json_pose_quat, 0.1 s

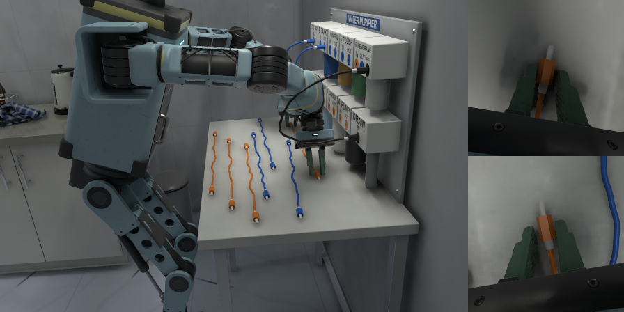R 526 -132 17, 1 -47 -88, -100 -3 0, 22. L 516 332 16, 1 47 -88, 100 -1 0, 22. Base. Camera 305 -1186 529, -2 92 -39, 100 -1 -7
{"right": {"position": [0.526, -0.132, 0.017], "rotation": [0.169, 0.695, -0.677, 0.174], "gripper": 0.022}, "left": {"position": [0.516, 0.332, 0.016], "rotation": [0.170, -0.688, -0.684, -0.175], "gripper": 0.022}, "base": [0.000, 0.000, 0.000]}

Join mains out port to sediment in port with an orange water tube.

{"right": {"position": [0.526, -0.133, 0.015], "rotation": [0.168, 0.695, -0.677, 0.174]}, "left": {"position": [0.516, 0.333, 0.014]}}
